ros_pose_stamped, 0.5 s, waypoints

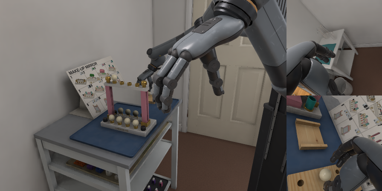R 285 -689 858, 0 0 -100, 100 4 0, 42, tips 17 17 123, 26 76 125, 6 76 125, -13 40 67. L 453 203 1199, 0 0 -100, -100 0 0, 96, tips 17 13 122, 29 -106 123, 6 -107 125, -18 -107 121. Camera 627 521 1346, -24 -89 -38, -96 28 -4
right_pose: {position: {x: 0.2855, y: -0.6886, z: 0.8584}, orientation: {x: 0.691, y: 0.723, z: -0.001, w: 0.001}}
right_gripper: {position: 0.0420}
right_thumb: {thumb_x: 0.0165, thumb_y: 0.0174, thumb_z: 0.1233}
right_index: {index_x: 0.0262, index_y: 0.0760, index_z: 0.1246}
right_middle: {middle_x: 0.0056, middle_y: 0.0758, middle_z: 0.1249}
right_ring: {ring_x: -0.0131, ring_y: 0.0402, ring_z: 0.0667}
left_pose: {position: {x: 0.4525, y: 0.2032, z: 1.1985}, orientation: {x: -0.707, y: 0.707, z: 0.000, w: 0.000}}
left_gripper: {position: 0.0960}
left_thumb: {thumb_x: 0.0169, thumb_y: 0.0127, thumb_z: 0.1220}
left_index: {index_x: 0.0291, index_y: -0.1060, index_z: 0.1235}
left_middle: {middle_x: 0.0056, middle_y: -0.1069, middle_z: 0.1246}
left_ring: {ring_x: -0.0180, ring_y: -0.1070, ring_z: 0.1210}

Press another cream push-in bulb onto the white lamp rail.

right_pose: {position: {x: 0.2849, y: -0.6889, z: 0.8297}, orientation: {x: 0.692, y: 0.722, z: -0.001, w: 0.003}}
right_gripper: {position: 0.0296}
right_thumb: {thumb_x: 0.0165, thumb_y: 0.0254, thumb_z: 0.1233}
right_index: {index_x: 0.0252, index_y: 0.0680, index_z: 0.1246}
right_middle: {middle_x: 0.0056, middle_y: 0.0668, middle_z: 0.1249}
right_ring: {ring_x: -0.0133, ring_y: 0.0402, ring_z: 0.0662}
left_pose: {position: {x: 0.4531, y: 0.2027, z: 1.1982}, orientation: {x: -0.712, y: 0.702, z: 0.000, w: 0.000}}
